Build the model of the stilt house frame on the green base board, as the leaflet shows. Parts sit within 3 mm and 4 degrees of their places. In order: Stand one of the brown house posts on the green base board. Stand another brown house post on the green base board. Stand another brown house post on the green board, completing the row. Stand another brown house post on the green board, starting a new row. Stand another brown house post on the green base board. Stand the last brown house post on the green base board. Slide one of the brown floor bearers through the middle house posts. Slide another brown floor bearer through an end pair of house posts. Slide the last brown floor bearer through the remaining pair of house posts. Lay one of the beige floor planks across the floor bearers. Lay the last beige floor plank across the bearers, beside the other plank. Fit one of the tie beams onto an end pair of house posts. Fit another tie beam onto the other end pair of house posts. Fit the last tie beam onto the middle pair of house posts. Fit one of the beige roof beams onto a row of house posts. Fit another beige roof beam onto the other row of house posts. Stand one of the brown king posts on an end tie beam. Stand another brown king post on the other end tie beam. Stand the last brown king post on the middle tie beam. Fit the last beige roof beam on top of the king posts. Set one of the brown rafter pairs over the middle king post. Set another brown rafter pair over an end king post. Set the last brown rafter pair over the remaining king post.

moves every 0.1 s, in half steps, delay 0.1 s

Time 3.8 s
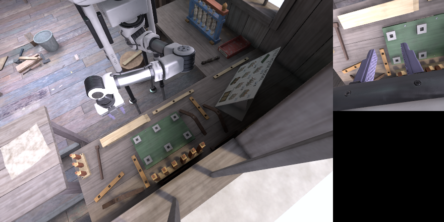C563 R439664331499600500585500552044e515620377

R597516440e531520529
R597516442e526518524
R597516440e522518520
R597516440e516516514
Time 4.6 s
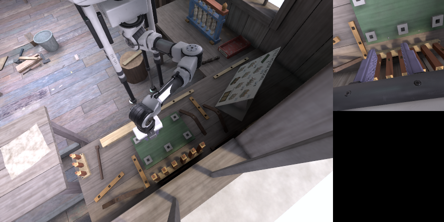C563 R480671306499600500585500552044e522627384

R597514440
R597514438498500498500
R595514440
R593514442498500498500
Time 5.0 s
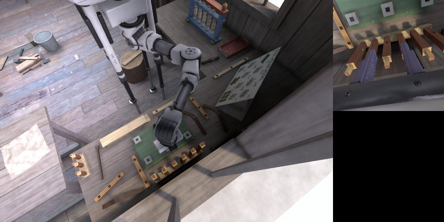C563 R500675294499600501585500552044e520629381

R575518451e476504474
R551524467
R526520480
hold
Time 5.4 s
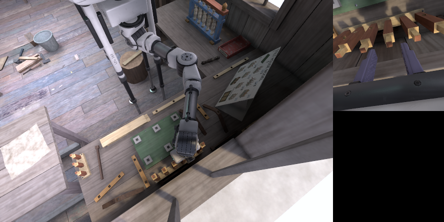C563 R512680287499600501585500552044e516630376

hold
R498500500
hold
R498516504
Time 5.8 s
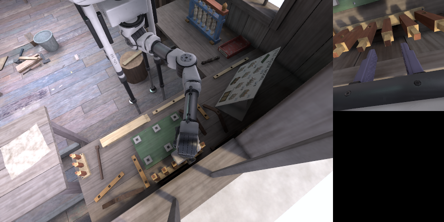C563 R512680287500600500585500552044e516631376

R494538510502498500500
R494558510
R496570506500498502500e510532508
R500566502
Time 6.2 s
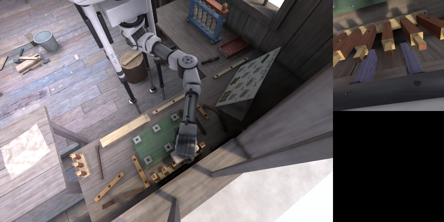C563 R511690289499600501585500553044e518636378

R502552500
R500530500
hold
R500502500
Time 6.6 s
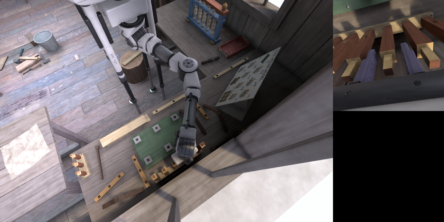C563 R511698289499600501585501553044e518640378

R500500500500500500460
R500500500500500500460
R500500500500500500460
R500500500500500500466
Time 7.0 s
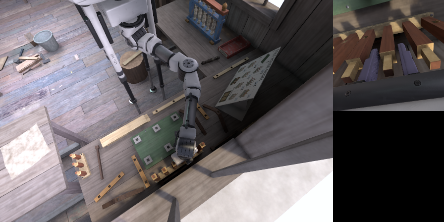C563 R511698289499600501585501553024e518640378

hold
hold
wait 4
R500474500
R498452508500494500500
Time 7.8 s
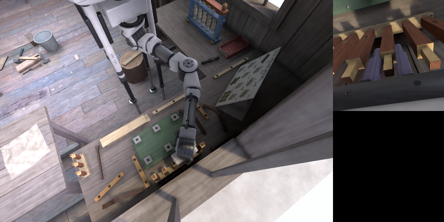C563 R511696289499600501585500553023e518639378

R493452542500472500500e529472535
R488472580502450500500
R488486602502436500500
R486492608502432502500
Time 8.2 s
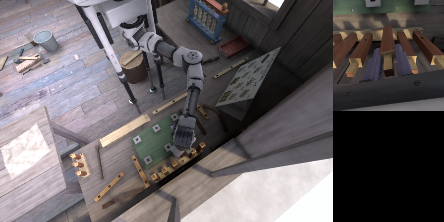C563 R509689302500600501565500576023e527636389

R484496610502430502500e550496591
R484494610502428502500
R484494610502428500500
R484494610502430500500
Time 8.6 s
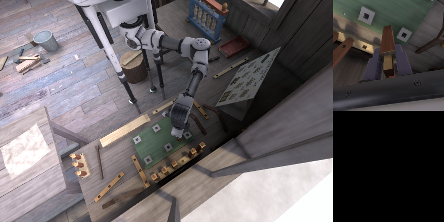C563 R506687327500600501514499599023e536635408

R486494610500430500500
R486494610500430500500e522496594
R486494608502430500500e516490592
R486496600502436502500e508490582
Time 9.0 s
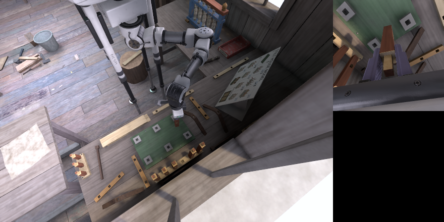C563 R503685349500600500466500594023e541634427

R489508576502450502500
R491518550502468500500
R496518524502484500500
hold
